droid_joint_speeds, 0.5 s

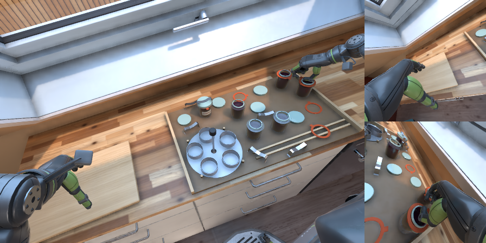R joints -56 108 33 51 162 -59 -79, 497 -588 96, 17 10 -98, 84 51 20, 9, tips 17 28 106, 19 60 108, 7 44 68, -9 41 61, -21 40 55. L joints 107 66 -67 103 83 -96 35, 464 335 306, 0 0 -100, -100 0 0, 96, tips 15 12 123, 21 -106 124, 4 -106 125, -13 -107 122, -28 -104 102. Torso joints 434. Base. Camera 149 156 720, 60 -23 -77, -53 -84 -16

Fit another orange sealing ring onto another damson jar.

[0.11, -0.02, -0.03, 0.04, -0.08, -0.02, 0.07, 0.92, 0.000, 0.005, 0.000, -0.002, 0.001, -0.001, -0.001, 0.000, 0.007, 0.000, -0.001, 0.003, 0.000, -0.001, 0.002, 0.00, 0.00, 0.00, 0.00, 0.00, 0.00, 0.00, 0.00, 0.000, 0.000, 0.000, 0.000, 0.000, 0.000, 0.000, 0.000, 0.000, 0.000, 0.000, 0.000, 0.000, 0.000, 0.000, 0.000, 0.000, 0.000, 0.000]
